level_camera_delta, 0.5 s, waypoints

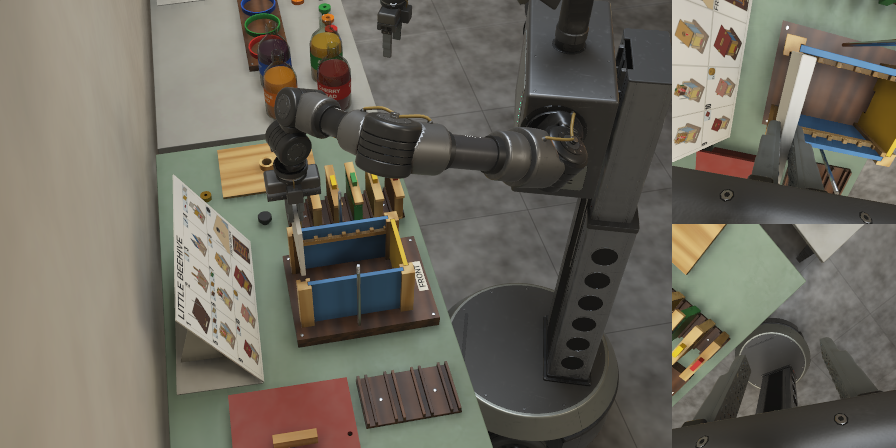R 104 1293 1825, 0 100 0, 34 0 94, 70. L -126 1324 1260, 0 100 0, 98 0 18, 9. Base. Camera 2382, -2 73 68, 100 3 0

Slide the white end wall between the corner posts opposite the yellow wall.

R500500500 L497587498500501500491 B500500500
